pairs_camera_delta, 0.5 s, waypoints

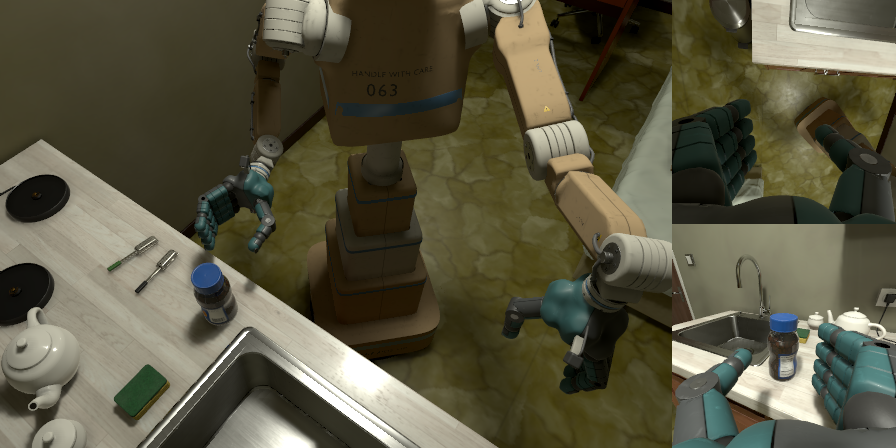R -245 30 1098, -24 82 -53, -97 -20 14, 93, tips 0 -61 180, 43 58 183, 14 58 183, -14 58 183, -43 58 183. L 369 216 835, -12 62 78, -85 -46 24, 91, tips 0 60 180, 43 -57 183, 14 -57 183, -14 -57 183, -43 -57 183. Camera 1027, -1 -60 -80

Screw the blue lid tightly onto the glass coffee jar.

R: position x=+3 y=-16 z=-5 rotation rx=-0.4 ry=-0.2 rz=-0.2 grip=+2 thumb thumb_x=+0 thumb_y=-1 thumb_z=+1 index index_x=+0 index_y=+0 index_z=+0 middle middle_x=+0 middle_y=+0 middle_z=+0 ring ring_x=+0 ring_y=+0 ring_z=+0 little little_x=+0 little_y=+0 little_z=+0 | L: position x=+0 y=+0 z=-1 rotation rx=+0.3 ry=+0.0 rz=+0.0 grip=+1 thumb thumb_x=+0 thumb_y=+1 thumb_z=+0 index index_x=+0 index_y=+0 index_z=+0 middle middle_x=+0 middle_y=+0 middle_z=+0 ring ring_x=+0 ring_y=+0 ring_z=+0 little little_x=+0 little_y=+0 little_z=+0
